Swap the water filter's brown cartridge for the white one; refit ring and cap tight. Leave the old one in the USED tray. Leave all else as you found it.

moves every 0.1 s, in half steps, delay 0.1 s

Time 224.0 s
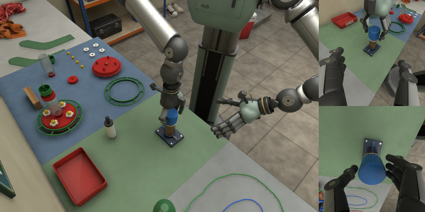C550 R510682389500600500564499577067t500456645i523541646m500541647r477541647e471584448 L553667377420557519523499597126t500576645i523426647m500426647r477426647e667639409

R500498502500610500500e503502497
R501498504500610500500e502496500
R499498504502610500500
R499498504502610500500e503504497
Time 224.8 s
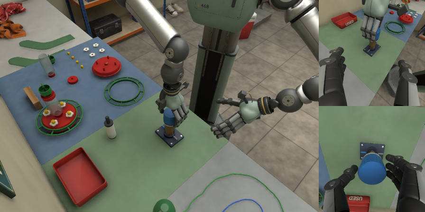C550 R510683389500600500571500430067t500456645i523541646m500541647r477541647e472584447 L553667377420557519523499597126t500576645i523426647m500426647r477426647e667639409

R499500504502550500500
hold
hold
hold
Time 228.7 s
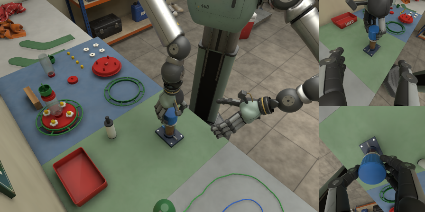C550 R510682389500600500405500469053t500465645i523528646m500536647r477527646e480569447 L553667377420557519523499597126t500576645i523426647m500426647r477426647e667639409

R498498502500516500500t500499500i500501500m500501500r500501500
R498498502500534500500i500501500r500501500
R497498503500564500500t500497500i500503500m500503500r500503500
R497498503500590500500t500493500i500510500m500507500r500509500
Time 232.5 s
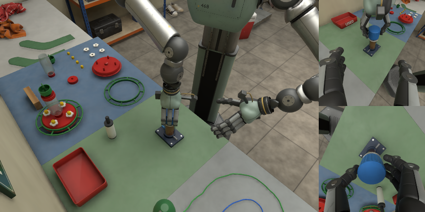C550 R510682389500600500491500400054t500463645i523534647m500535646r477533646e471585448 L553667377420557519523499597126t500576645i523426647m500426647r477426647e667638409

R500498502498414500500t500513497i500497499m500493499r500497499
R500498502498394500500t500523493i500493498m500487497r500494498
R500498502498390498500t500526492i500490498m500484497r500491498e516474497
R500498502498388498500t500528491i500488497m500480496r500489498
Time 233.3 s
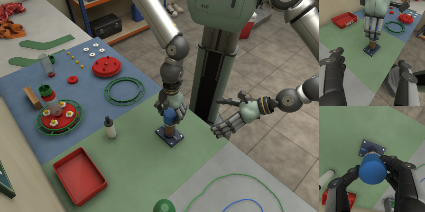C550 R510682389500600500596500472051t500467644i523528646m500535647r477526646e477573447 L553667377420557519523499597126t500576645i523426647m500426647r477426647e667639409

R501496504500392498500e510494498
R501496506498390500500e503504497
R501496506498390500500e502504498
R501496506498390498500e503500497
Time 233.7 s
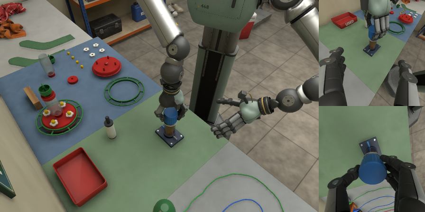C550 R510682388500600500586500551051t500467644i523528646m500535647r477526646e479570447 L553667377420557519523499597126t500576645i523426647m500426647r477426647e667639409

R499496506500392498500e503502497
R499496506498392500500e502506498
R499496506498390500500e503504497
R499496506498390500500e505500497
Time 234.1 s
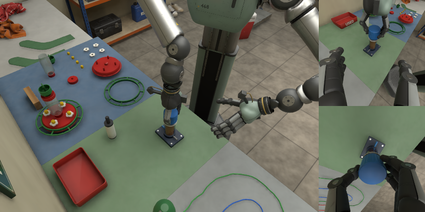C550 R510682388500600500520500598051t500467644i523528646m500535647r477526646e479570447 L553667377420557519523499597126t500576645i523426647m500426647r477426647e667639409

R499496506498392500500e502504498
R497496505498392498500e500506498
R497494505498392498500e504498499
R497494505498390498500e504498499
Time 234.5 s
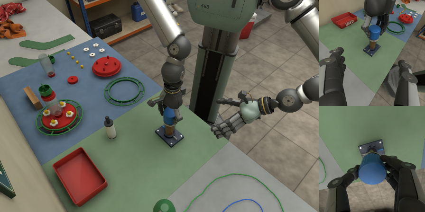C550 R510682389500600501441500581051t500467644i523527646m500535647r477526646e479570447 L553667377420557519523499597126t500576645i523426647m500426647r477426647e667639409

R499492504498390498500e500500500
R499492504498390498500e498502500
R498492502498396498500e498502500
R499492504498420498500e502498500
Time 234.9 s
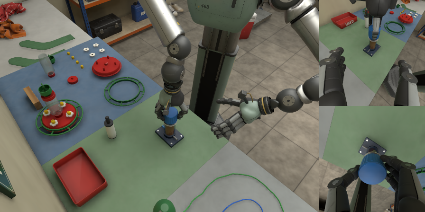C550 R510681389500600501401500511051t500467644i523528646m500535647r477526646e479569447 L553667377420557519523499597126t500576645i523426647m500426647r477426647e667639409

R499496504498452500500
R498498502500476500500
R500500502
hold
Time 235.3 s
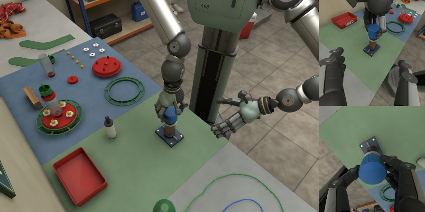C550 R510681389500600500405500469051t500467644i523527646m500535647r477526646e480568448 L553667377420557519523499597126t500576645i523426647m500426647r477426647e667639409

hold
hold
Li500495498r500495498
Li500487494r500487494
Li500477487r500477487
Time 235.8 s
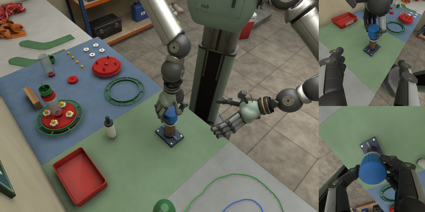C550 R510681389500600501405500469051t500467644i523527646m500535647r477526646e480568447 L553667377420557519523499597126t500576645i523425646m500426647r477425646e667639409

hold
Li500484489r500484489
Li500491493r500491493
hold
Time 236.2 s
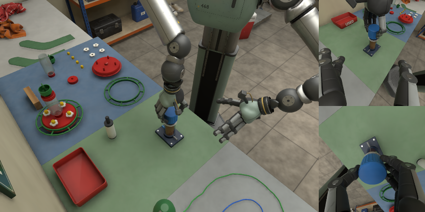C550 R510681389500600501405500469051t500467644i523527646m500535647r477526646e480568447 L553667377420557519523499597126t500576645i523403634m500426647r477403634e667639409

hold
R499472504500506500500 L491500506t500498500m500502500
R497444507500516500500 L481502508t500495500m500505500
R493426516500536500500 L473502510t500492500m500508500
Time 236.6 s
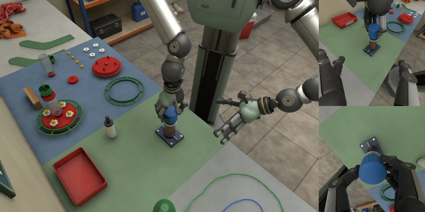C550 R510679389500600501404500471051t500467644i523527646m500535647r477526646e480567448 L552667377420557519523499597126t500575645i523397629m500426647r477397629e667639409

R487426534500556500500 L468502511t500490500m500510500
R475448555500578500500 L464502514t500490500m500511500
R468480568502592500500 L464504514t500491500m500511500
R465496575502598500500 L466504512t500493500m500511500
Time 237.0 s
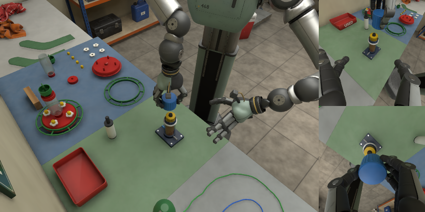C550 R507665395500600500401500511051t500467644i523527646m500535647r477526646e472560456 L546668379420557520523499597109t500565645i523397629m500438647r477397629e662642407

R465502575502600500500 L468504511t500494500m500511500
R467510573502600500500e442518543 L468506511t500494500m500511500
R472520568502600500500 L468506511t500493499m500510500
R475540557504600501500 L468504511t500492499m500504500
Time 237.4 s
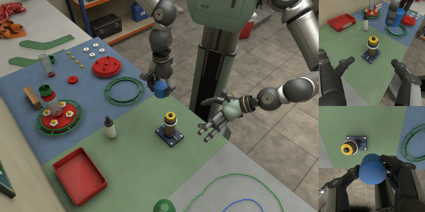C550 R500665411501600500435501576051t500467644i523527646m500535647r477526646e457564466 L538670381421557520523499597089t500557646i523397629m500451647r477397629e656644406

R481562543504598501500 L468504511t500492499m500503500
R488580527502588502500 L467508509t500491500
R495594513500578500500e491566486 L468510511i500501501m500517498r500501501
R499598504500572500500t500527492i500490498m500479495r500490497e500566480 L470510511t500502500i500500499m500501500r500500499
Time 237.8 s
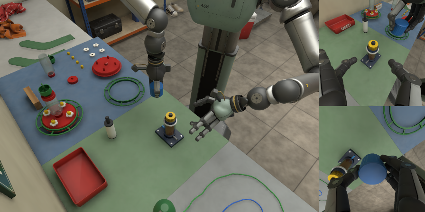C550 R495678420500600501501499600051t500467644i523527646m500535647r477526646e449575469 L531671383420557519523500597075t500549645i523397629m500456647r477397629e651647405

R500596502500566502500 L472510510t500501500
R500588502500560502500 L473510510t500498500i500499499r500499499
R501580504500554500500 L477510509i500496496r500496496
R501562504500544500500 L483508508i500496496r500496496
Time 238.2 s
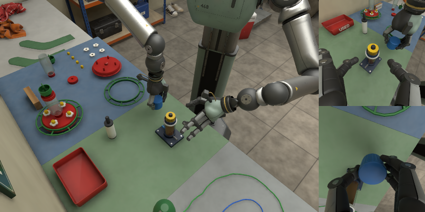C550 R495700420500600501550499586051t500467644i523528646m500535647r477526646e449590465 L525674385420557519523499597071t500548645i523401632m500459647r477401632e645649404

R501546504500532500500 L489508506
R500532502498518500500 Li500498498r500498498
R500522502
R500510502
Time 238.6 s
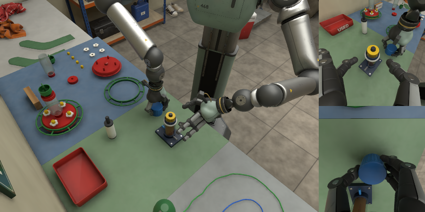C550 R495711421500600501570499571051t500467644i523528646m500535647r477526646e450599464 L522676386420557519523500597070t500545645i523400632m500458647r477400632e643651405

hold
hold
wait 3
L500498500
hold
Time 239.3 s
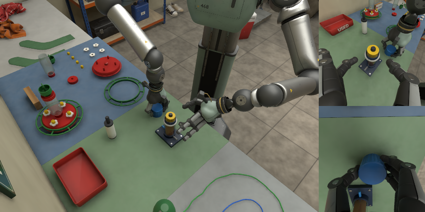C550 R495712420500600500571500571051t500467644i523528646m500535647r477526646e450600464 L522676386420557519523500597069t500545645i523401632m500458647r477401632e643651405

hold
hold
Rt500514497i500495499m500489498r500495499 L484504510t500497500m500503500
Rt500501500i500499500m500499500r500499500 L465510518t500494500m500507500
Rt500499500i500501500m500501500r500501500 L457518520t500490500m500510500
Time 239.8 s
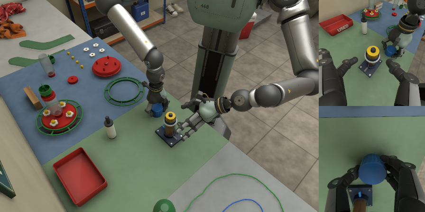C550 R496712420500600500571500571051t500466644i523528646m500535647r477526646e450600464 L519677386420557519523500597067t500544645i523401632m500459647r477401632e642651405

L458524515t500488500m500511500
Rt500500499i500501500m500501500r500501500 L466524512t500488500m500512500
Rt500499500i500501500m500501500r500501500 L477516507t500488500m500512500
Rt500496500i500506500m500505500r500506500 L489508506t500488500m500512500
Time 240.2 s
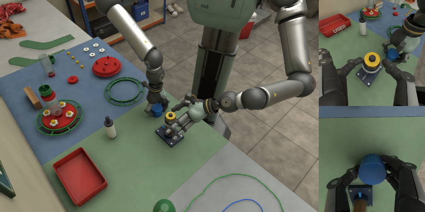C550 R495713420500600500570500571055t500464644i523529646m500537647r477528646e450600464 L511682389420557519523500597043t500532645i523401632m500472647r477401632e635654405

Rt500491500i500513500m500508500r500515500 Lt500494500m500506500
R500498502t500490500i500513500m500508500r500515500 Lt500492498m500513496
Rt500494501i500509501m500504500r500510501 L500500502t500476490i500500499m500538481r500500499
Ri500503501m500501500 Lt500462479i500503502m500554462r500503502
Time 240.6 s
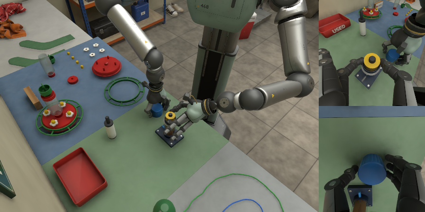C550 R495713421500600500570500571070t500457645i523541646m500544647r477541646e450600464 L510682389420557519523500597034t500527646i523401632m500476647r477401632e634655405

Ri500501500m500498500 Lt500459476i500505504m500557456r500505504
Rt500501500 L500498502t500459476i500505503m500558455r500505503
Li500503502r500503502
Li500502501m500558456r500502501
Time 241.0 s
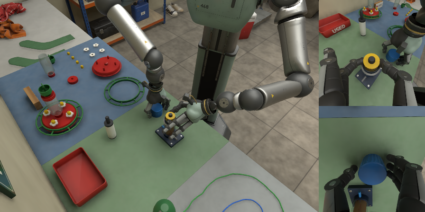C550 R495713421500600500570500571070t500455645i523543646m500543647r477543647e450600464 L510682389420557519523500597030t500524644i523410639m500476647r477410639e634655405

hold
hold
L500496502
L500484502
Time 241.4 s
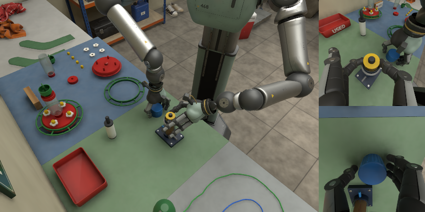C550 R495713420500600500570500571069t500456645i523543646m500543647r477543647e450600464 L510682389420557519523500597030t500524644i523415643m500476647r477415643e634655405

L500468502
L500452502
L500440502
L500434502
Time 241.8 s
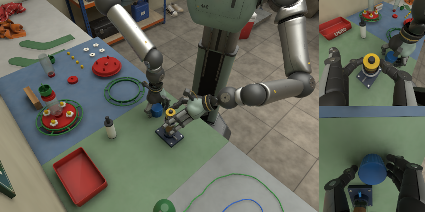C550 R495713420500600500570500571069t500456645i523543646m500543647r477543647e450600464 L510675389420557519523500597030t500524644i523415643m500476647r477415643e633653404

L500434502
L500448502
L500458502
L500476502
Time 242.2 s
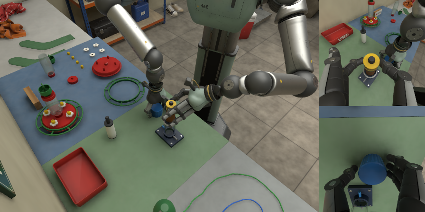C550 R495713420500600500570500571069t500456645i523543646m500543647r477543647e450600464 L510663389420558519523500597030t500524644i523415643m500476647r477415643e632648400

R500494502
R500470502500502500500
R502444500498508498500
R503424495490538492500e474464530 Le498500500
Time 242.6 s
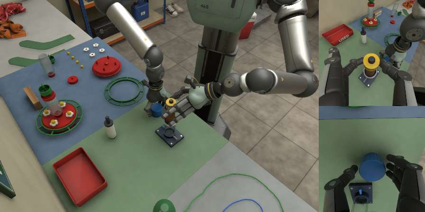C550 R495708420500600500571500570069t500456645i523543646m500543647r477543647e449599464 L510661389420557519523500597030t500524644i523415643m500476647r477415643e631647399

R506420490484570485500e462470549
R505432487483588479500
R505450485484594473500 Lt500461478i500496497m500558455r500496497
R505462485486596466500
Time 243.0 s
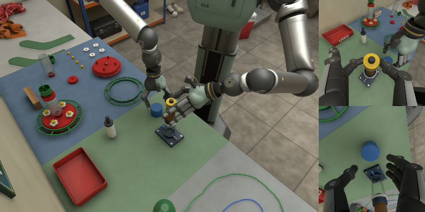C550 R497693417509599486597494524069t500456645i523543646m500543647r477543647e442593474 L510661389420557519523500597030t500524644i523415643m500476647r477415643e631647399

R505466485488596462500e465520563
R505468485491594457500
R507468484494592452500
R507470484497588449500
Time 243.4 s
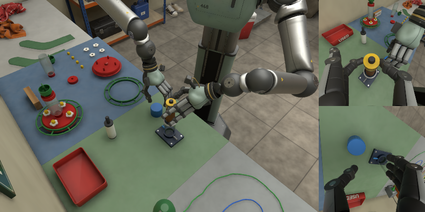C550 R498686413521592466583465457069t500456645i523543646m500543647r477543647e434598489 L510661389420557519523500597030t500524644i523416643m500476647r477416643e631647399

R507470484498586445500
R507470484501580440500e487524554
R507470484502578436500e489522554
R507470484505576431500e493526551
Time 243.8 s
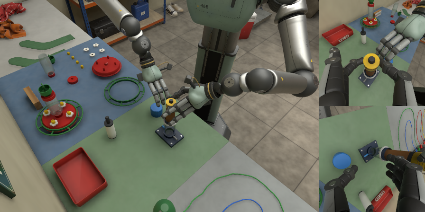C550 R499679409532580449520442421069t500456645i523543646m500543647r477543647e430604501 L510661389420557519523500597030t500524644i523416643m500476647r477416643e631647399

R507472484507572429500e496528546
R507472484510568424500
R507470484512562422500
R507474486511554428500
